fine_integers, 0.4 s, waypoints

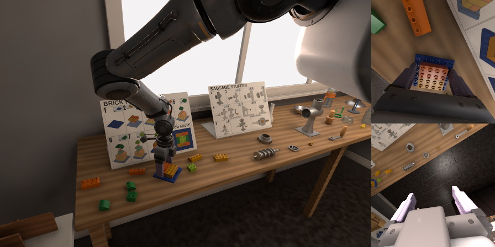R 428 -346 545, 0 0 -100, 0 -100 0, 94. L 379 387 25, 0 0 -100, 90 -43 0, 79. Base. Camera -302 386 595, 88 -10 -46, -9 -99 5
42831,-34571,54462,-31416,8,-2,9400,37911,38703,2542,26562,16764,25,7929,0,0,0

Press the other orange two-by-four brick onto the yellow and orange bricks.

42828,-34581,54331,-31413,1,4,9400,37929,38902,4142,26633,16659,11,7935,8,-32,2
